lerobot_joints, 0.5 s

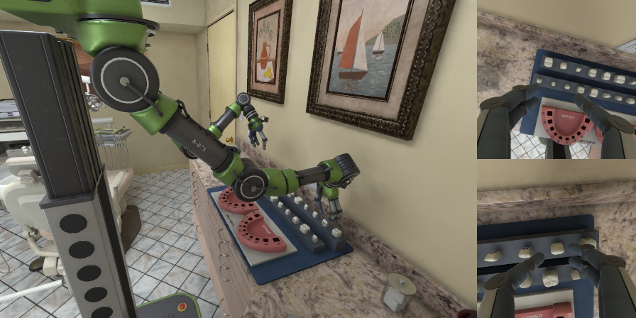R joints 4 39 56 36 -93 87, 711 -213 108, 8 -7 -99, -1 -100 7, 36, tips 0 -27 145, 12 26 146, -12 26 146. L joints 9 26 103 45 -108 107, 634 223 267, 26 0 -97, 13 -99 4, 52, tips 0 35 145, 12 -34 147, -12 -34 147. Torso joints 721. Base. Camera 108 -760 634, 35 86 -37, 93 -38 1
{"right_j1.pos": 4.4, "right_j2.pos": 38.9, "right_j3.pos": 56.4, "right_j4.pos": 36.3, "right_j5.pos": -92.6, "right_j6.pos": 86.8, "right_grip.pos": 28, "right_thumb_x.pos": 0.0, "right_thumb_y.pos": -27.0, "right_thumb_z.pos": 145.1, "right_index_x.pos": 11.5, "right_index_y.pos": 25.8, "right_index_z.pos": 146.4, "right_middle_x.pos": -11.5, "right_middle_y.pos": 25.8, "right_middle_z.pos": 146.4, "left_j1.pos": 8.6, "left_j2.pos": 26.5, "left_j3.pos": 103.3, "left_j4.pos": 45.2, "left_j5.pos": -108.3, "left_j6.pos": 107.1, "left_grip.pos": 41, "left_thumb_x.pos": 0.0, "left_thumb_y.pos": 35.1, "left_thumb_z.pos": 145.2, "left_index_x.pos": 11.5, "left_index_y.pos": -34.0, "left_index_z.pos": 146.6, "left_middle_x.pos": -11.5, "left_middle_y.pos": -34.0, "left_middle_z.pos": 146.6, "t1.pos": 720.6, "forward.pos": 0.0, "left.pos": 0.0, "turn_left.pos": 0.0}

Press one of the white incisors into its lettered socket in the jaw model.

{"right_j1.pos": 4.4, "right_j2.pos": 39.2, "right_j3.pos": 50.9, "right_j4.pos": 36.2, "right_j5.pos": -88.4, "right_j6.pos": 83.8, "right_grip.pos": 16, "right_thumb_x.pos": 0.0, "right_thumb_y.pos": -19.4, "right_thumb_z.pos": 145.1, "right_index_x.pos": 11.5, "right_index_y.pos": 18.0, "right_index_z.pos": 146.4, "right_middle_x.pos": -11.5, "right_middle_y.pos": 18.0, "right_middle_z.pos": 146.4, "left_j1.pos": 8.6, "left_j2.pos": 26.5, "left_j3.pos": 103.4, "left_j4.pos": 45.2, "left_j5.pos": -108.3, "left_j6.pos": 107.1, "left_grip.pos": 41, "left_thumb_x.pos": 0.0, "left_thumb_y.pos": 36.1, "left_thumb_z.pos": 145.3, "left_index_x.pos": 11.5, "left_index_y.pos": -34.3, "left_index_z.pos": 146.0, "left_middle_x.pos": -11.5, "left_middle_y.pos": -34.3, "left_middle_z.pos": 146.0, "t1.pos": 720.6, "forward.pos": 0.0, "left.pos": 0.0, "turn_left.pos": 0.0}
